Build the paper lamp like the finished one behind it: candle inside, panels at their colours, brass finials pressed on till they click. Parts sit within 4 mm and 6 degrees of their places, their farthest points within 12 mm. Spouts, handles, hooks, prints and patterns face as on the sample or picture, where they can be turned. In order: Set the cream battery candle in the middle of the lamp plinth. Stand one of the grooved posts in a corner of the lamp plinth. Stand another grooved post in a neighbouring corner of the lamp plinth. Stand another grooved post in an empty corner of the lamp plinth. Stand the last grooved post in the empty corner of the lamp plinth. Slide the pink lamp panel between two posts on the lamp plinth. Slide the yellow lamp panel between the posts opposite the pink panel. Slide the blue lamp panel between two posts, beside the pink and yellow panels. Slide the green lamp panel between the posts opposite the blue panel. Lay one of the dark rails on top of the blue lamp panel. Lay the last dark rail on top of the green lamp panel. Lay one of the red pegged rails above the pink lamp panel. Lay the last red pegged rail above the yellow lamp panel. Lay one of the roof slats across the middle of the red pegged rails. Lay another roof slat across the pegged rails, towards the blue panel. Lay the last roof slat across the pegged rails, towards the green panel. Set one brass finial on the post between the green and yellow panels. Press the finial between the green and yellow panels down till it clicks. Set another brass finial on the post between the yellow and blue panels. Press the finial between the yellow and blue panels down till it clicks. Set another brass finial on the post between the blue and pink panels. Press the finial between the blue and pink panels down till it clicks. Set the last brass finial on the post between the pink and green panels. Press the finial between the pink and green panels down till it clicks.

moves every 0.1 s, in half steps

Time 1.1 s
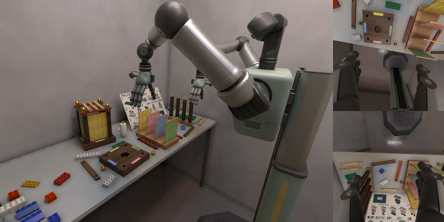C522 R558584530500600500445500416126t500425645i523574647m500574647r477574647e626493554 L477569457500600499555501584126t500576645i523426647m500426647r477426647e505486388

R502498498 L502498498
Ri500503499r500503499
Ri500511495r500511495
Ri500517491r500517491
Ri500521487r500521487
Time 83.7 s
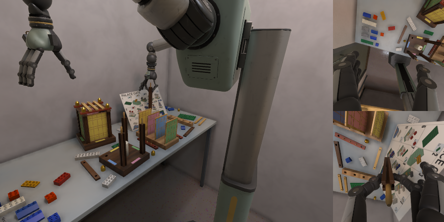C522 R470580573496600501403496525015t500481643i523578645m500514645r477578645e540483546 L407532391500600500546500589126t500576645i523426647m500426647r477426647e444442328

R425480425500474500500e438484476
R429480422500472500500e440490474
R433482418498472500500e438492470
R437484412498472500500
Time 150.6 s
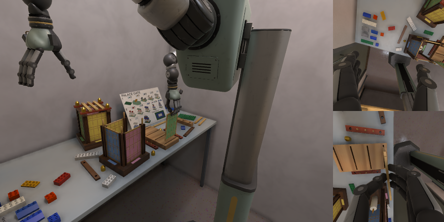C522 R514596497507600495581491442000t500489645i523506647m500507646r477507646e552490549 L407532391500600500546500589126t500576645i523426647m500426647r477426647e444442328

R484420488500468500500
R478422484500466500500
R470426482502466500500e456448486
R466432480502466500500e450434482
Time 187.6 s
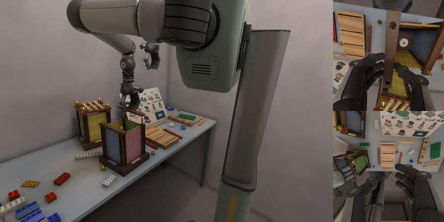C522 R478533528500600501556499583031t500474645i523524646m500523647r477523646e549446537 L455584470500600504441503419020t500521645i523483646m500483646r477483647e436483401

hold
L508508492502498496500
L514516490502496494500
L512512490
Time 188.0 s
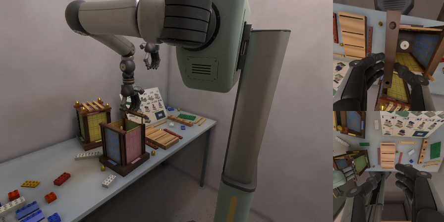C522 R478533528500600501556500583031t500474645i523524646m500523647r477523646e550446537 L457587469503600504443505418020t500521645i523483646m500483646r477483647e435485400

hold
hold
hold
L502500498498500498500
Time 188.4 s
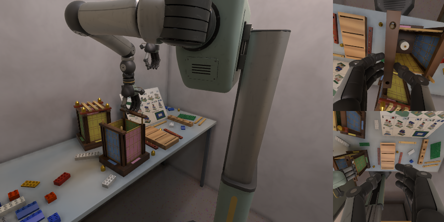C522 R478533528500600501556500583031t500474645i523524646m500523647r477523646e550446537 L457587468503600504443505418020t500521645i523483646m500483646r477483647e435486400

L500504500
L500508498
L502512498
L502518496
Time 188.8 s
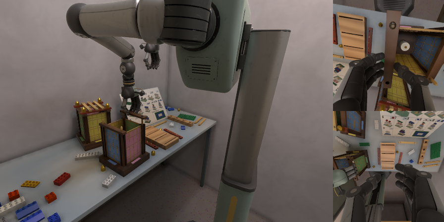C522 R478533528500600501556500583031t500474645i523524646m500523647r477523646e549446537 L457589469504600504443505418020t500521645i523483646m500483646r477483647e435487401

L500522496
L500524496
L502524496
L502524498
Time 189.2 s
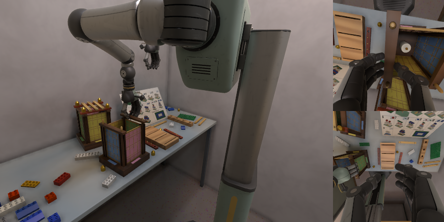C522 R478533528500600501556500583031t500474645i523524646m500523647r477523646e549446537 L457595468504600503443505418020t500521645i523483646m500483646r477483647e436491401

L500522498
L502514496
L502504496
hold
hold
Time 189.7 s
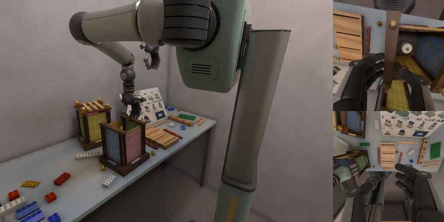C522 R478533528500600501556500583031t500474645i523524646m500523647r477523646e549446537 L457597469504600504443505418020t500520645i523483646m500483647r477483647e436493402

Lt500498500i500501500m500501500r500502500
Lt500501500i500501500m500501500r500501500
Li500499500m500499500r500499500
Lt500501500
Lt500501500i500498500m500498500r500498500
Lt500501500i500498500m500498500
Lt500504500i500496500m500496500r500496500
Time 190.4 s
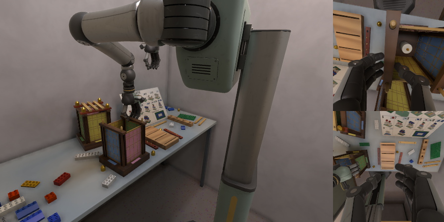C522 R478533528500600501556500583031t500474645i523524646m500523647r477523646e549447537 L457598469504600504443505418023t500522645i523481647m500481647r477481647e436493402

Lt500503500i500496500m500496500r500496500
Lt500502500r500496500
Li500498500m500498500
R506506498500506500500i500501500m500501500r500501500 L500490496
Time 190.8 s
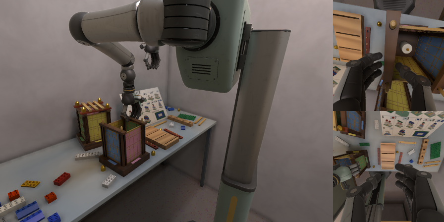C522 R478533528500600501556500583031t500474645i523524646m500523647r477523646e550446537 L457598469504600504443505418030t500525645i523477647m500477647r477477647e436493402

R512518498500514500500 L500474496
R518532500500524500500 L500458494
R522544500500532500500 L496444488
R524550500500536500500 L488432476
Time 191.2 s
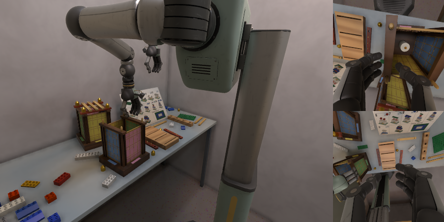C522 R481539529500600500569500572032t500474645i523525647m500524647r477524646e552451540 L456589468504600504443505418030t500525645i523477647m500477647r477476647e435488400

R522548500500536500500 L480428460e486448464
R520546500502536500500 L470428446498500502500e484432452
R518544500502536500500 L462428434e486426440
R520544500500536500500 L457430424e485438426
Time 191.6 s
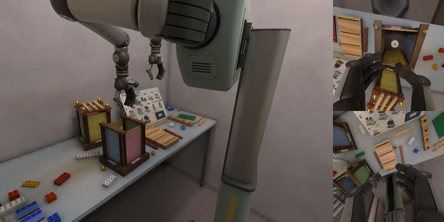C522 R484549529501600500584499554032t500474645i523525647m500524647r477524646e553456543 L451576459503600503443504418030t500525645i523477647m500477647r477476647e431474388

R518540500500536502500 L455432422e485450416
R518538498500536502500 L453438420498500500500e491458420
R518540500502538500500 L451440416e501444420
R516540502502538500500 L451444414e507446420
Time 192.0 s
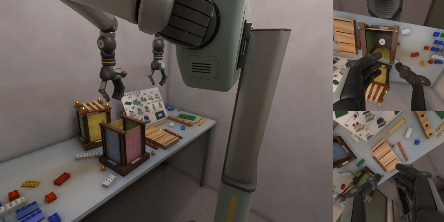C522 R489560530500600500597500525032t500474645i523525647m500524647r477524646e556462546 L439560440502600503443503418030t500525645i523477647m500477647r477476647e429462369

R516536500500536500500 L451448416498500502500e507462418
R518536500500536500500 L449450412e511472420
R514536500500536500500 L449450412e521460426
R514536498500536500500 L449450412498500500500e525462428
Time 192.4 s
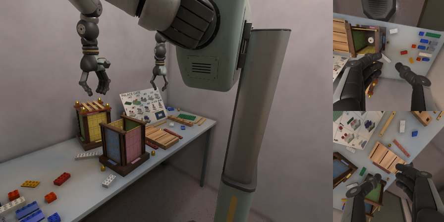C522 R492568531501600500600499497032t500474645i523525647m500524647r477524646e557467547 L428549422501600502443502418030t500525645i523477647m500477647r477476647e432454350

R516534500502536500500e504534508 L449452414498500502500e522476432
R516534500500536500500e508538510 L449452412e522486434
R516536502500536500500e504528506 L449452412e528478440
R514536502500536500500 L451458418e530474454
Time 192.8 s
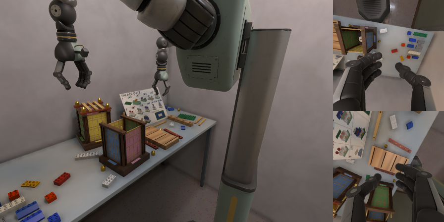C522 R495576531501600500596499470032t500474645i523525647m500524647r477524646e558473549 L416539404501600501443502418030t500525645i523477647m500477647r477476647e438449334

R516534502502538500500 L457464426498500502500e524482464
R516534502502538502500e506532504 L468474440
R516534502500536502500e510536504 L476486458
R516534502500536500500e506526504 L486494476
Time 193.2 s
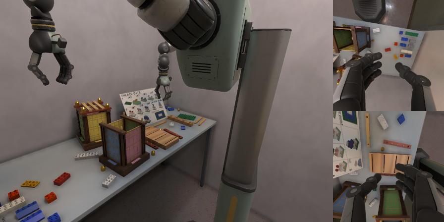C522 R498584532500600500583500445032t500474645i523525647m500524647r477524646e560479550 L408534391500600501442501418030t500525645i523477647m500477647r477476647e442447326

R514534502500536500500e500524502
R514534500500536500500e508530504 L500498498
R516534500500536500500e506530502
R516534502500536500500e506526502
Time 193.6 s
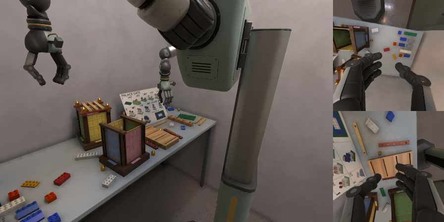C522 R501592532501600500565499424032t500474645i523525647m500524647r477524646e562485550 L407534390500600500443500418030t500525645i523477647m500477647r477476647e442447325

R514534502500536500500e500522500
R516534500500536500500e500516500
R516534500500536502500
R514536500502536502500
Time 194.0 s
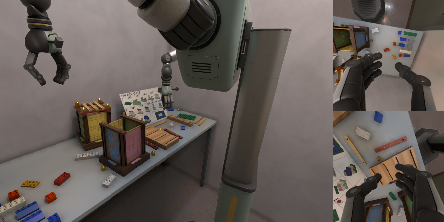C522 R503600533500600499542499409032t500474645i523525647m500524647r477524646e563489550 L407534390500600500443500418030t500525645i523477647m500477647r477476647e442447325

R516536502502538500500
R516536502500538500500
R516536502500536500500
R516536500500536500500
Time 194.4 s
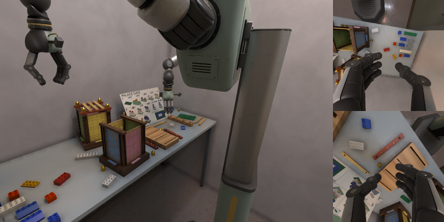C522 R506608533501600500515500401032t500474645i523525647m500524647r477524646e564493550 L407534390500600500443500418030t500525645i523477647m500477647r477476647e442447325

R514536500500536500500
R516538500500536500500
R516538502500536500500
R516540502500536502500e494514498
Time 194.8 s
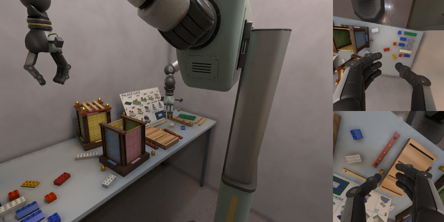C522 R509617534501600500488500401032t500474645i523525647m500524647r477524646e564498550 L407534390500600500443500418030t500525645i523477647m500477647r477476647e442447325

R516540502500536502500
R518542500500536500500
R518544500500538500500
R518544502500536500500
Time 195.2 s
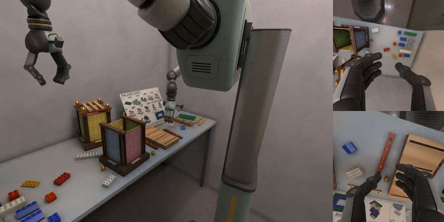C522 R513627534500600499461499408032t500474645i523525647m500524647r477524646e564502549 L407534390500600500443500418030t500525645i523477647m500477647r477476647e442447325

R518546502500536500500
R518548502502536500500
R520552502502536500500
R518548500500532500500
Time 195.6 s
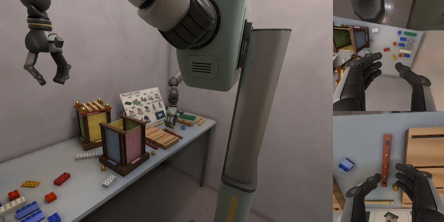C522 R517638535501600500437500422032t500474645i523525647m500524647r477524646e563508548 L407534390500600500443500418030t500525645i523477647m500477647r477476647e442447325

R514540500500526502500
R510526500500518502500
R506510500500508500500
hold
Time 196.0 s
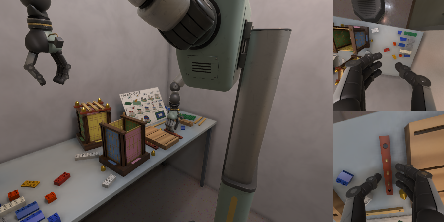C522 R519644535500600499427500432032t500474645i523525647m500524647r477524646e562511547 L407534390500600500443500418030t500525645i523477647m500477647r477476647e442447325

R500498498
hold
hold
R500508498
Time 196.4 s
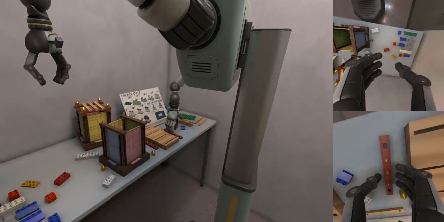C522 R518644535500600499427500431032t500474645i523525647m500524647r477524646e562512547 L407534390500600500443500418030t500525645i523477647m500477647r477476647e442447325

R500518498
R500522496500502500500
R500522498
R500522498e482514494
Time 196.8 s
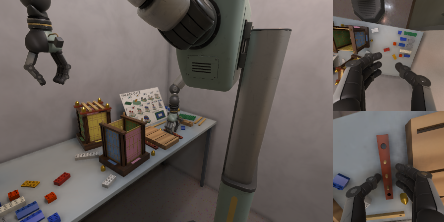C522 R518649535500600499427500432032t500474645i523525647m500524647r477524646e560515546 L407534390500600500443500418030t500525645i523477647m500477647r477476647e442447325

R502518498e484510496
R502510500e490506498
R502502500
Rt500499500
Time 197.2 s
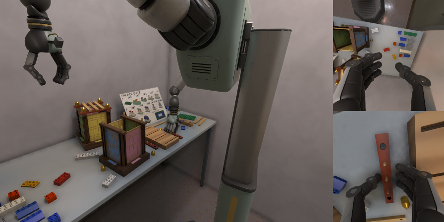C522 R518651535500600500427500432032t500474645i523525647m500524647r477524646e558516546 L407534390500600500443500418030t500525645i523477647m500477647r477476647e443447325

Rt500502500i500498500m500498500r500499500
Rt500505500i500495500m500495500r500496500
hold
Rt500505500i500495500m500495500r500496500
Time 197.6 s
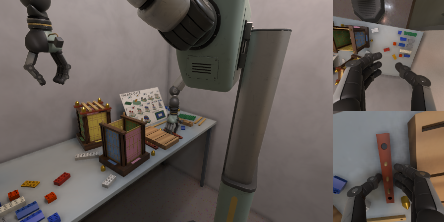C522 R518651535501600500427500432026t500477645i523520647m500520647r477521646e558516546 L407534390500600500443500418030t500525645i523477647m500477647r477476647e442447325

Rt500506500i500495500m500495500r500496500
Ri500495500m500495500r500496500
Rt500506500i500495500m500495500r500496500
Rt500501499i500499500m500500499r500496500
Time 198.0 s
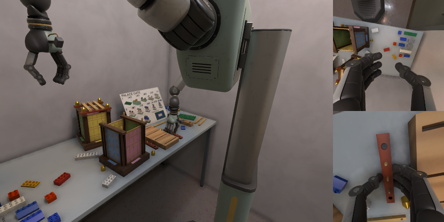C522 R518651536501600500427501432020t500478646i523516647m500517647r477518647e558516546 L407534390500600500443500418030t500525645i523477647m500477647r477476647e442447325

Rt500504499m500498500r500499500
Rt500507497i500498499m500497499r500499499
Rt500508497i500497499m500496499
R502494498
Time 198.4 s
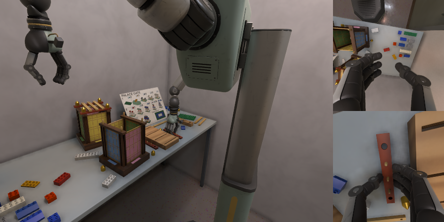C522 R518651535500600500427500432019t500479645i523517647m500517647r477518646e558516546 L407534390500600500443500418030t500525645i523477647m500477647r477476647e442447325

R502484498t500507498r500498499
R500476498
R500472498
R500466500
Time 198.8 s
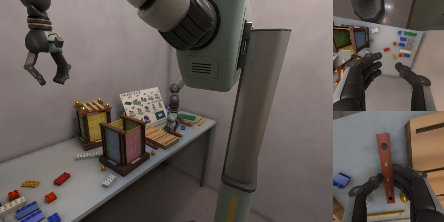C522 R518646535500600499427500432019t500480645i523517647m500517647r477518646e560513547 L407534390500600500443500418030t500525645i523477647m500477647r477476647e443447325

R502466500
R502478500
R502492498
hold
hold
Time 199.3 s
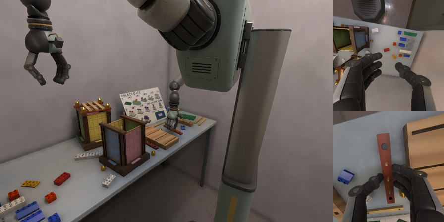C522 R518643535500600499427500432019t500480645i523517647m500517647r477518646e562511548 L407534390500600500443500418030t500525645i523477647m500477647r477476647e442447325

hold
R496486490500496500500
R490472478500490500500
R480454462500484502500
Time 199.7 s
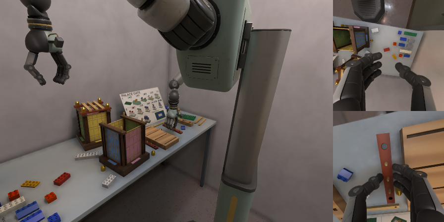C522 R516639532500600499430500429019t500480645i523517647m500517647r477518646e562510548 L407534390500600500443500418030t500525645i523477647m500477647r477476647e442447325

R470442446500476502500e482476504
R464434434500470500500
R459432428500466500500
R459432426498462500500
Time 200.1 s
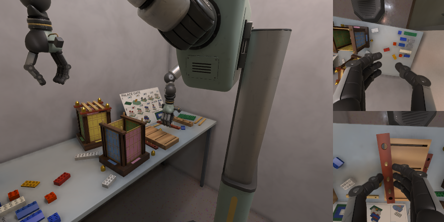C522 R508625518500600499448499414019t500480645i523517647m500517647r477518646e558505549 L407534390500600500443500418030t500525645i523477647m500477647r477476647e442447325

R461436428498462500500
R464438432500464500500e442480494
R466440434500462498500e436478492
R466442436498462498500e434480486
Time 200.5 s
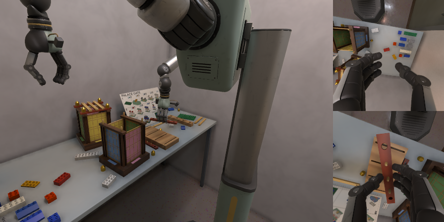C522 R500612504501600499475499403019t500480645i523517647m500517647r477518646e547501547 L407534390500600500443500418030t500525645i523477647m500477647r477476647e442447325

R466446436498464500500e438478486
R466446438500464500500e436476484
R468446438500462500500e432474478
R468448440498462500500t500506499i500496499
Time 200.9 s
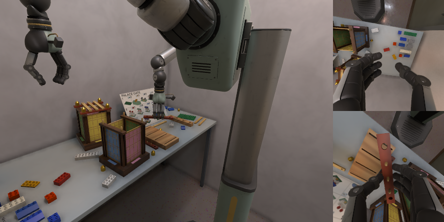C522 R492600491501600498502498400019t500480645i523517647m500517647r477518646e533496544 L407534390500600500443500418030t500525645i523477647m500477647r477476647e442447325

R468446440498464500500
R468446438500464500500
R468448436500462498500
R466450436498462498500e434462458
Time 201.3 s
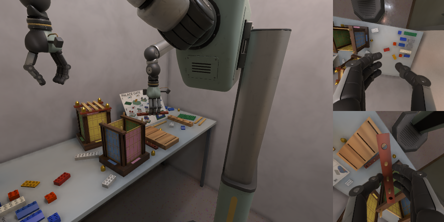C522 R485589477502600498530498405019t500479646i523516647m500517647r477518646e519490537 L407534390500600500443500418030t500525645i523477647m500477647r477476647e442447325

R466450434498464500500e434442450
R464450430498464500500e434442442
R464452430500462500500
R459454426500464500500e442454434
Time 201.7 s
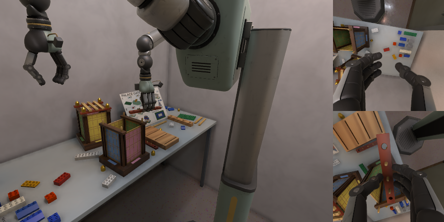C522 R476579462503600499555497417019t500479646i523516647m500517647r477518646e505479525 L407534390500600500443500418030t500525645i523477647m500477647r477476647e442447325

R461462424498466500500e445450424
R463474428498470500500e451466426
R468486438498474500500
R474502450498480500500
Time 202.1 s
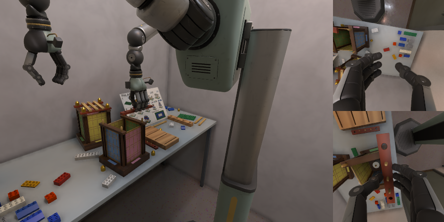C522 R467574447504600499572496431019t500479646i523516647m500517647r477518646e494471510 L407534389500600500443500418030t500525645i523477647m500477647r477476647e443447325

R480516462500484500500
R488532472500486500500
R492542478500486500500
R496542488498488502500
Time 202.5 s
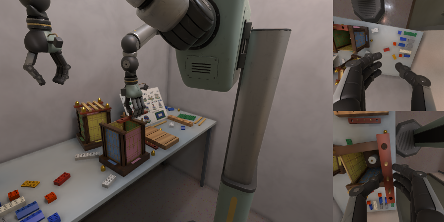C522 R464582441505600499579496439019t500479646i523516647m500517647r477518646e489476502 L407534390500600500443500418030t500525645i523477647m500477647r477476647e442447325

R500536494498490502500
R504520500
hold
R502498502
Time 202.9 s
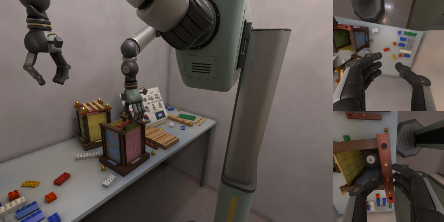C522 R464585441504600499581496442019t500479646i523516647m500517647r477518646e488479501 L407534390500600500443500418030t500525645i523477647m500477647r477476647e443447325

hold
L504498500
hold
R504498502
R504498504
hold
